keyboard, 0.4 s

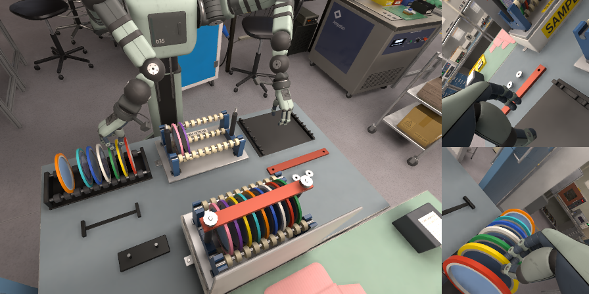R -278 589 462, -2 100 -2, -92 -3 -39, 3, tips 13 30 105, 20 46 106, 5 46 105, -8 34 55. L 277 616 662, -1 100 0, -42 0 91, 41, tips 12 -13 104, 20 -66 105, 5 -66 105, -8 -34 55. Base. Camera 734, 7 77 63, 100 -9 0

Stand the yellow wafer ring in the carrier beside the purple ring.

R> d1 r11 x3 index 0 -1 0 ring 0 0 -1
